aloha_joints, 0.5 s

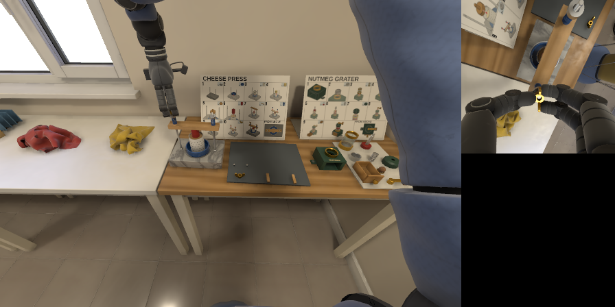R joints 129 3 -114 90 -70 41 -13, 723 146 1038, -4 -2 -100, -99 -15 4, 4, tips 0 -15 158, 15 12 160, -15 12 160. Torso joints 527. Base. Head -6 42. Camera 139 -11 1349, 73 -8 -68, -11 -99 0
[2.254, 0.049, -1.990, 1.572, -1.218, 0.715, -0.233, 0.03, 0.000, -0.015, 0.158, 0.015, 0.012, 0.160, -0.015, 0.012, 0.160, 0.527, 0.000, 0.000, 0.000, -0.106, 0.738]

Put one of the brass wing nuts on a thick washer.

[2.155, 0.106, -1.849, 1.569, -1.337, 0.620, 0.729, 0.00, 0.000, -0.008, 0.154, 0.015, 0.005, 0.157, -0.015, 0.005, 0.156, 0.528, 0.000, 0.000, 0.000, -0.105, 0.737]
